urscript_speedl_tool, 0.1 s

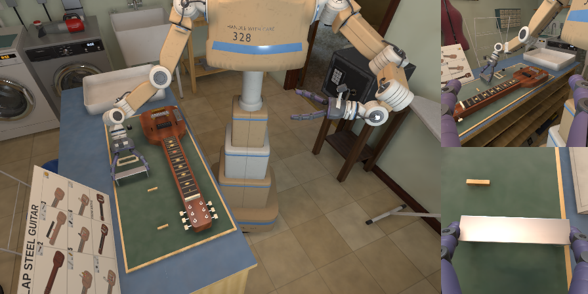R -381 836 674, 25 77 -59, -92 1 -38, 123, tips 0 -70 147, 0 70 147. L 258 516 708, -95 7 30, 31 0 95, 126, tips 0 75 146, 0 -74 147. Base. Camera 888, 0 71 70, 100 1 0

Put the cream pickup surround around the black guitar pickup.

speedl(in_tool([-0.005, -0.001, 0.006, 0.00, 0.00, 0.00]), a=5) # right
rq_move(36) # right
set_thumb([0.000, 0.000, 0.000]) # right
set_index([0.000, 0.000, 0.000]) # right
speedl(in_tool([0.000, 0.000, 0.000, 0.00, 0.00, 0.00]), a=5) # left
rq_move(0) # left
set_thumb([0.000, 0.000, 0.000]) # left
set_index([0.000, 0.000, 0.000]) # left
set_base([0.000, 0.000, 0.00])
